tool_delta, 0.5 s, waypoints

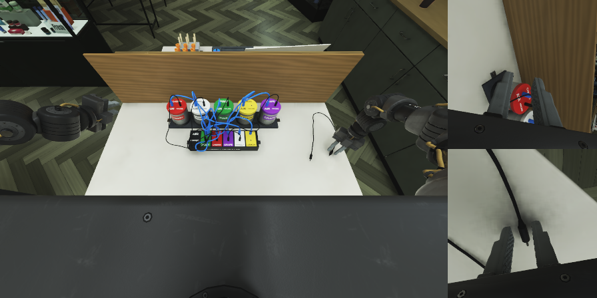R 563 688 344, -14 98 -16, 75 0 -66, 24. L -420 438 403, 1 59 81, 41 -74 54, 25. Base. Head 0 63. Camera 707, 0 89 46, 100 0 0

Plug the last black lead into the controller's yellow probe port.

R501500504501501500476 L500501500499499500500 B500500500
